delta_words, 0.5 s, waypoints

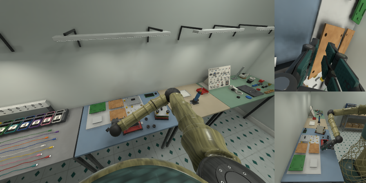R -205 773 497, -23 64 73, -19 -77 61, 18. Base. Camera 830, 0 64 77, 100 0 0

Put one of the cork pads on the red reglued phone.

R left 9 down 26 away 34 B500500500
